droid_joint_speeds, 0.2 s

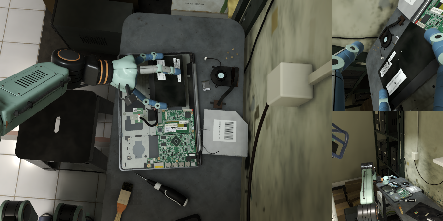R joints 21 46 79 92 -50 129, 557 -440 87, 12 -90 -42, -5 42 -91, 120, tips 0 -52 152, 70 27 148, -72 30 147. Torso joints 143. Camera 301 -454 899, 20 1 -98, 7 -100 1

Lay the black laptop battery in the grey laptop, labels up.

[-0.10, 0.16, -0.11, 0.01, -0.08, 0.07, 0.26, 0.000, 0.000, 0.000, 0.000, 0.000, 0.000, 0.000, 0.000, 0.000, 0.000]
